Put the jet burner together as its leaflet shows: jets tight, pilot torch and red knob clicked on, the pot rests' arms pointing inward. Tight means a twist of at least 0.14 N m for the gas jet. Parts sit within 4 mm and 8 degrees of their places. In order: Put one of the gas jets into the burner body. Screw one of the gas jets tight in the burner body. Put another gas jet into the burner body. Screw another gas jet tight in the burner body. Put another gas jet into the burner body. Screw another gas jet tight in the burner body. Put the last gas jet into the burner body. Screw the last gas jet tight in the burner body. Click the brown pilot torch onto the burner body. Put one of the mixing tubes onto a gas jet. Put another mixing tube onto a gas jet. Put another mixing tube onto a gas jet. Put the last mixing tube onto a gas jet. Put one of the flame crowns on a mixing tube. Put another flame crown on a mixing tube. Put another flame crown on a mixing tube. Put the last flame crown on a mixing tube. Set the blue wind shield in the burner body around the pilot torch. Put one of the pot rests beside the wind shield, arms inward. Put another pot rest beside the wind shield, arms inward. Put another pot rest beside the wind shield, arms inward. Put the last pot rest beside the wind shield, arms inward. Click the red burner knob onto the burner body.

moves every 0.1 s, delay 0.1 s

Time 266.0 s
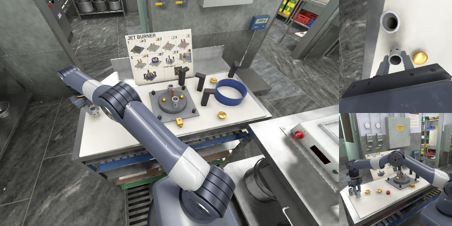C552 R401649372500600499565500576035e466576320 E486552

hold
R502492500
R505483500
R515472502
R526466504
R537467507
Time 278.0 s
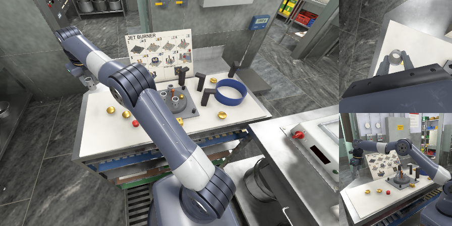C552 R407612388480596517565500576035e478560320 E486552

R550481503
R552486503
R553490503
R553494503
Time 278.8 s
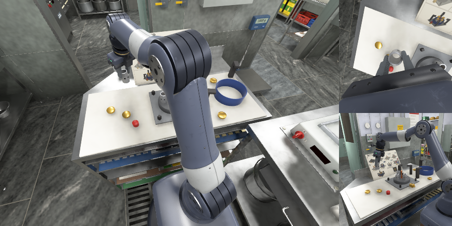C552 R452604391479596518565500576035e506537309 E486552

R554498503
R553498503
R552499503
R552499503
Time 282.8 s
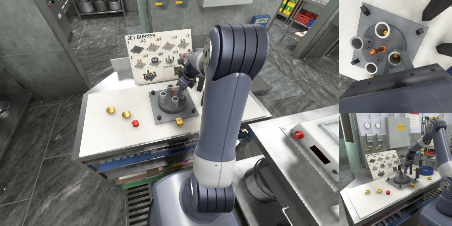C552 R519638394479596517564500576035e531535313 E486552

R501505499500501500500
hold
R500501499500500500500
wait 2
R500499499
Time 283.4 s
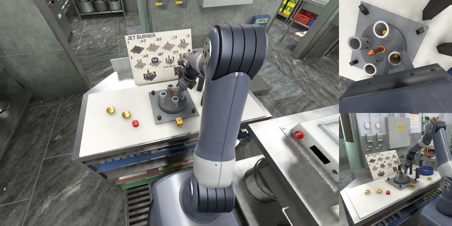C552 R520639395479596518565500576035e531535314 E486552

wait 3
R501500500500500500510
R501500500500500500508
hold
R500499499
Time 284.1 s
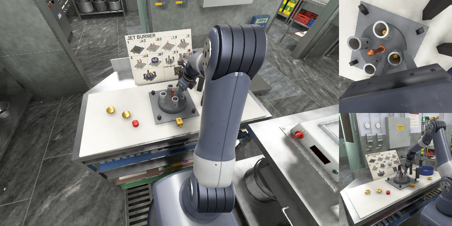C552 R520639395479596518565500576043e531536314 E486552

R500496499
R500491498
R504482497
R512469494500501500500
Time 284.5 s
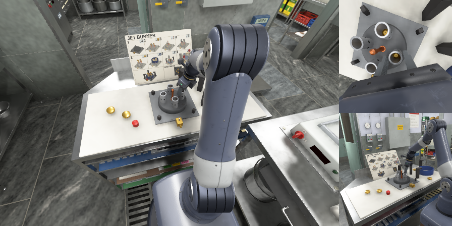C552 R520636394479596518565500576043e531535313 E486552

R523463489499504499520
R536471482497509497500
R546481478495514496500
R550492476494516495500
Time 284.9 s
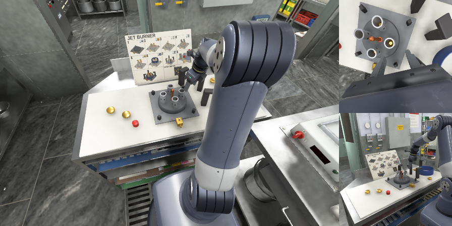C552 R532623388484597517572500569061e533531304 E486552

R550499477494516495500
R549504476494516495500
R549509476493517496500
R548515476493517496500
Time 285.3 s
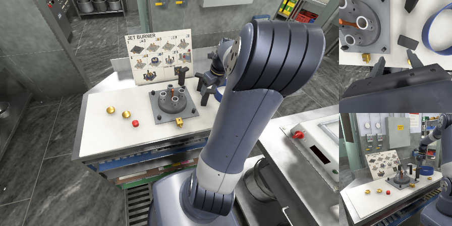C552 R553623378494599511587500549063e537529298 E486552

R544523479493516496500
R538532481493515497500
R530539484495512498500
R520541490497507499500
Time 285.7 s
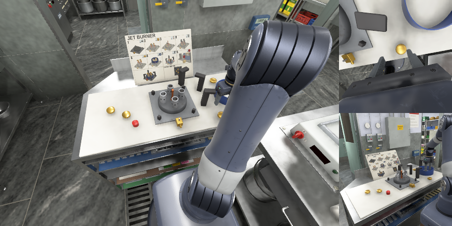C552 R571635369499600501596500528063e543530301 E486552

R510535494499503499500
R504525497
R501514499
R500505500
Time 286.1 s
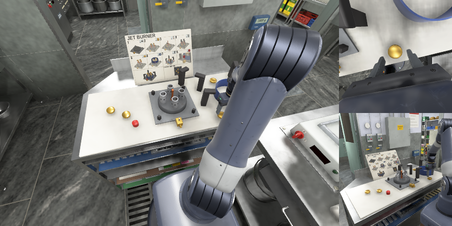C552 R575648366500600500597500523063e548534308 E486552

hold
hold
R499506499
R499512499
R499515499
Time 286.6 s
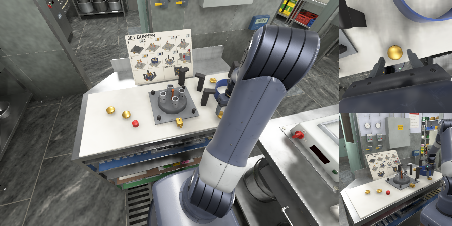C552 R575650366500600500597500523063e549535309 E486552

R500515499
R500513500
R500508500
R500503500500500500500
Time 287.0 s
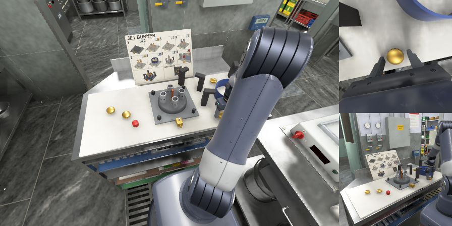C552 R575656366500600500597500523063e550537313 E486552

R500501499
hold
R500499499500500500460
R500499500500500500460
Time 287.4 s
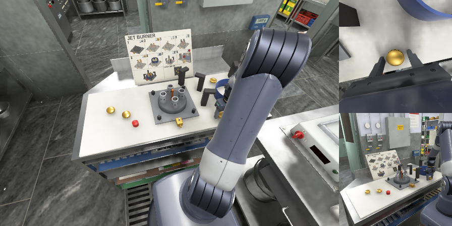C552 R575657366500600500597500523063e551538313 E486552

R500500500500500500460
R500500500500500500460
R500499499500500500460
R500499499500500500490
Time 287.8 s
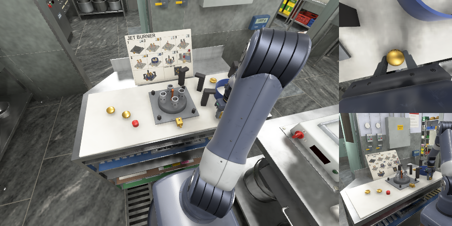C552 R575657366500600500597500523045e551538314 E486552

R500499499500500500490
R500499500500500500490
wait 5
R500492499
R498483500
R493469501
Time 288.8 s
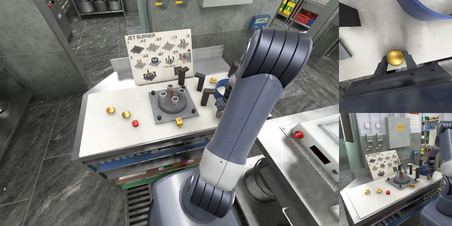C552 R575655366500600500597500523045e550537313 E486552

R487459501
R478457503
R469461505
R461470506
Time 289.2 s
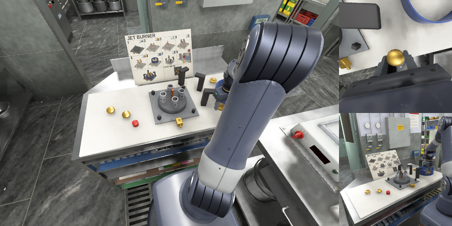C552 R567639368500600500597500523045e544532304 E486552

R455478507
R451484508
R450489508
R450494508
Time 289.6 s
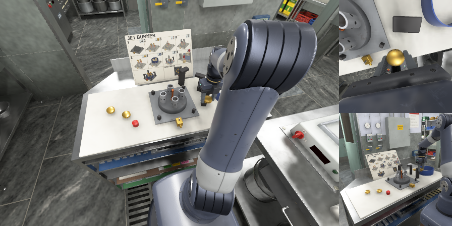C552 R548630371501600500597499523045e536529299 E486552

R449497509
R449500508
R450501508
R455502507
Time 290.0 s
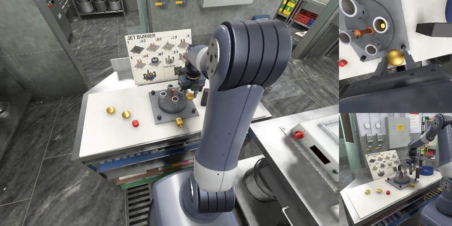C552 R526629376501600500597499523045e530530301 E486552

R462502506500500501500
R474504504
R487505502
R495503500
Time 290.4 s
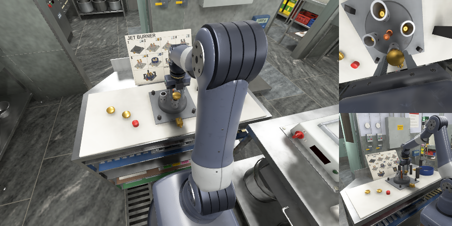C552 R511631378501600500597500523045e525531305 E486552

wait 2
R501499500
hold
R501500500
R501502499
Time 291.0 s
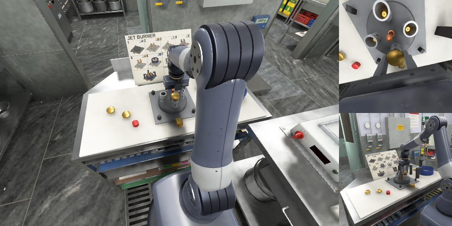C552 R510631378500600500597500523045e524532306 E486552

R501503499
R501504499
R500504500
R500504500
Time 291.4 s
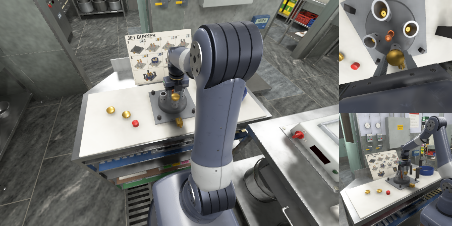C552 R511633378500600500597500523045e524532307 E486552

R501505499
R501505499
hold
hold
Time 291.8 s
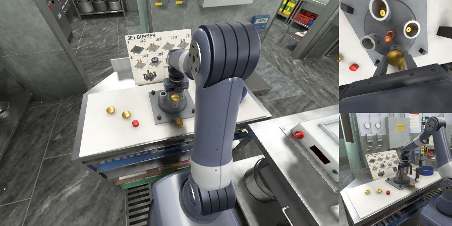C552 R511635379500600500597500523045e524533308 E486552

R501499500
hold
hold
R500499499
R500500499500500500510
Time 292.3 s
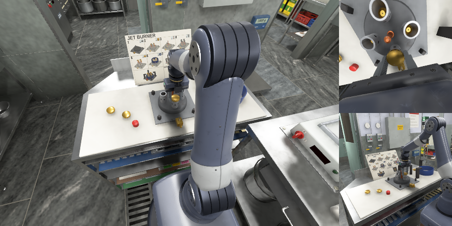C552 R511635379500600500597500523045e524533308 E486552

R500500499500500500509
hold
hold
hold
R501494499
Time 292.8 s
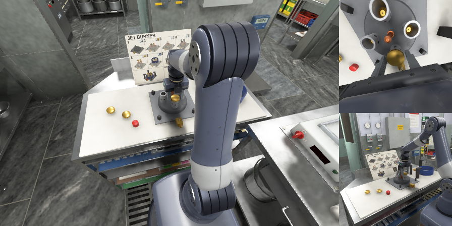C552 R510635379500600500597500523054e524533308 E486552

R500488499
R497475499
R493462499500500500509
R479464496
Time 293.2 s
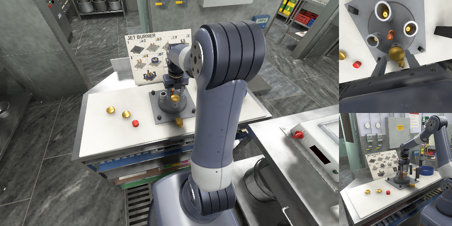C552 R509627378500600500597500523054e524531305 E486552

R462476493
R451488492
R448496492
R447501492
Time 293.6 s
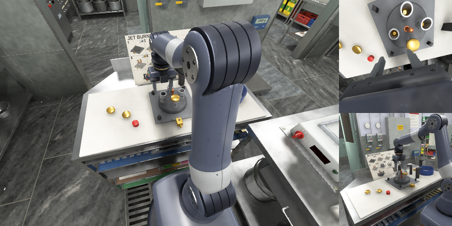C552 R492618376501600500597499523063e520530301 E486552

R449504492
R449508492
R448511492
R450517492
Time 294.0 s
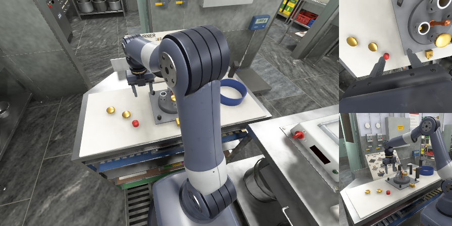C552 R469621373501600500597499523063e511533304 E486552

R453523493
R460530494
R466537494
R477539495
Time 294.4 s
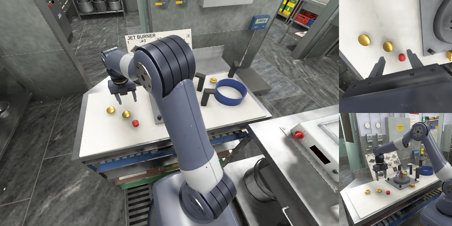C552 R449632371501600500597499523063e499540310 E486552

R486539497
R494530499
R499519499
R501509499500500501500
